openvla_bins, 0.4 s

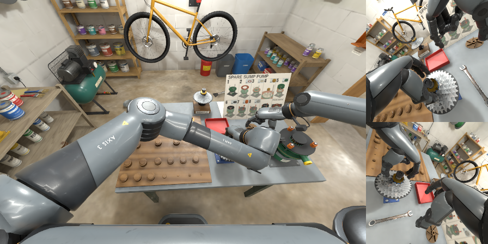R 357 27 625, 1 64 77, -80 -46 39, 50, tips 16 1 124, 28 91 125, 6 44 75, -13 40 66. L 237 94 612, 0 63 78, 23 76 -61, 57, tips 17 -8 124, 27 -81 125, 6 -82 124, -13 -40 67. Base. Head 0 50. Camera 707, 0 -64 -77

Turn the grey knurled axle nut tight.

128 128 128 128 128 128 132 128 128 128 128 128 128 128 128 128 128 128 128 128 128 128 128 128 128 117 128 124 128 128 133 128 128 133 128 128 128 128 128 128 128 128 128
